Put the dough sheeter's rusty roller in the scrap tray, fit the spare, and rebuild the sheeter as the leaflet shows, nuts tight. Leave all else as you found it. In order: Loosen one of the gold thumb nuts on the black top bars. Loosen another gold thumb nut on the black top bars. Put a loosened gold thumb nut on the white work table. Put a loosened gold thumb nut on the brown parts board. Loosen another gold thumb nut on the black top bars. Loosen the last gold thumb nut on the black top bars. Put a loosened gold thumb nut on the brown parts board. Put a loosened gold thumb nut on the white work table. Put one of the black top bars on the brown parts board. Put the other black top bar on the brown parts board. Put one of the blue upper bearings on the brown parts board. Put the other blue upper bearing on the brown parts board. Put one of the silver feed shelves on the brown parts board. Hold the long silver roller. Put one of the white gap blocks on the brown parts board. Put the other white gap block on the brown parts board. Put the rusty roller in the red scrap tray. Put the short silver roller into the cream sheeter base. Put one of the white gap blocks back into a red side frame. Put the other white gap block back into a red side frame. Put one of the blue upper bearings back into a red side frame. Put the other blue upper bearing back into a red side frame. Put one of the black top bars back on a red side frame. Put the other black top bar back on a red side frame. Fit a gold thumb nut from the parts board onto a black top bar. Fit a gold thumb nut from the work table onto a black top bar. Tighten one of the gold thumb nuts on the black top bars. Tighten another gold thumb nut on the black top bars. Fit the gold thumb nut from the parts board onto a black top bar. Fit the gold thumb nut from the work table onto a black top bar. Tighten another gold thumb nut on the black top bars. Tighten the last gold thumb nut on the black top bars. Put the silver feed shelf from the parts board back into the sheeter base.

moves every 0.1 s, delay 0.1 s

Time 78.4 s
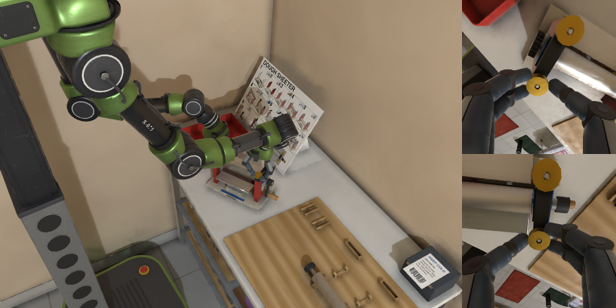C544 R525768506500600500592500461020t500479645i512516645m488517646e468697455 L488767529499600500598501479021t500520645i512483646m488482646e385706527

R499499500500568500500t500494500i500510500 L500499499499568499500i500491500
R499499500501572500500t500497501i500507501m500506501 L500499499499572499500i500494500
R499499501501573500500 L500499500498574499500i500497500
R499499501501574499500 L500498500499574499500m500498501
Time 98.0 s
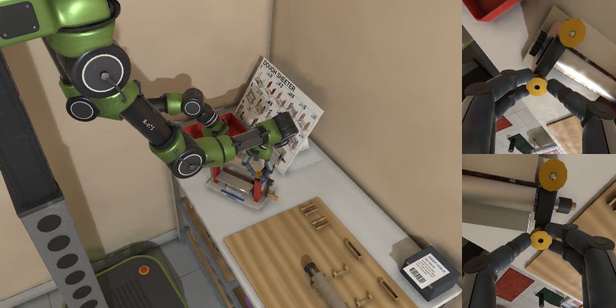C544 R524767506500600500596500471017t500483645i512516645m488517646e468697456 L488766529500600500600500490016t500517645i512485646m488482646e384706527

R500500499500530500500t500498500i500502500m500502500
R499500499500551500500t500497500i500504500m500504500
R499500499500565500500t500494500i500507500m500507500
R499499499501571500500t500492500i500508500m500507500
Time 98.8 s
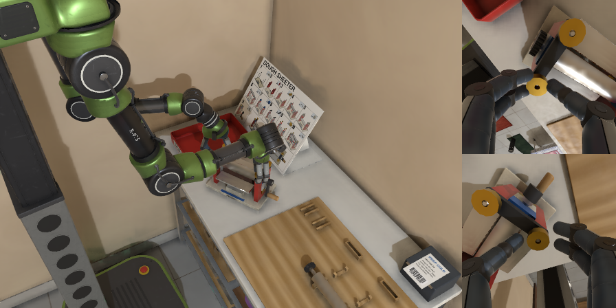C544 R525768505499600498512499401036t500473645i512525646m488526646e454703446 L488766529500600500600500490016t500517645i512485646m488482646e384706527

R500498501501570498500t500503500i500499500m500499500
R500498501501563498500t500505499i500496499m500496499
R500498502502545498500t500504500i500496500m500496500
R500498501502525498500
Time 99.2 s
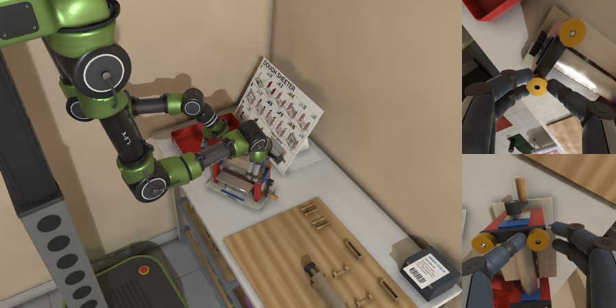C544 R525768505499600499441498420028t500477645i512522646m488523646e445705442 L488766529500600500600500490016t500517645i512485646m488482646e384706527

Rt500503501i500496501m500497501
Rt500503501i500496501m500496501
Rt500501500i500499500m500499500
Rt500507497i500494498m500494498
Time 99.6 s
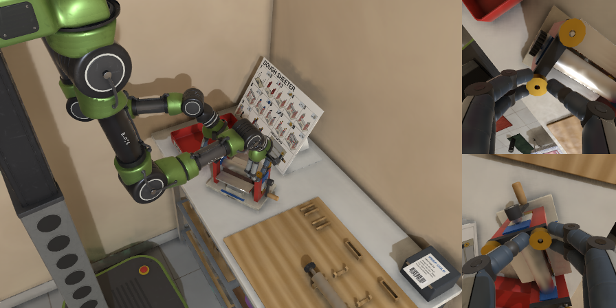C544 R525767506500600501430500429021t500481646i512518647m488518647e443706442 L488766529500600500600500490016t500517645i512485646m488482646e384706527

R498500499500489500500t500513495i500490496m500491496
R498500499499471500500t500514494i500489496m500490496
R498500499499452500500m500490496
R498500499500438500500t500513495m500490497
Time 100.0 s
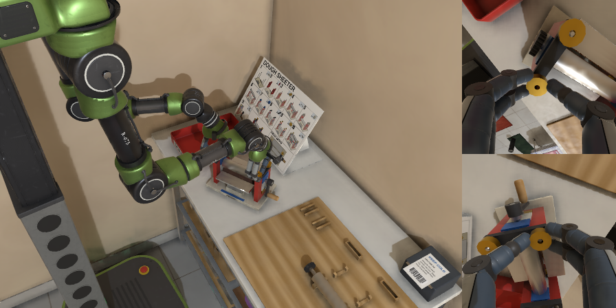C544 R525767506500600500442500418017t500483644i512516646m488516645e444706442 L488766529500600500600500490016t500517645i512485646m488482646e384706527

R498499499501430500500m500491498
R498499499501427500500 Lm500512495
R498499499501425501500
R498499499501425501500
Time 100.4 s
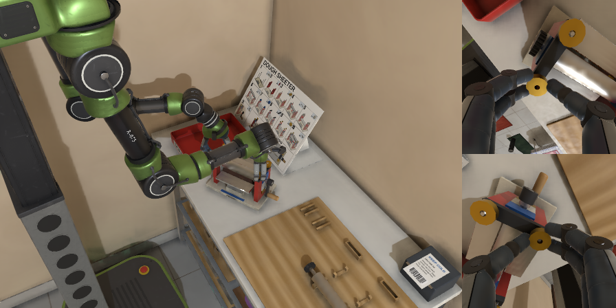C544 R525768506501600499513499401016t500482644i512515646m488516646e451704445 L488766529500600500600500490016t500517645i512485646m488482646e384706527

R499499498501425502500
R499499498501425502500
R498498498500432502500
R498496498500453502500
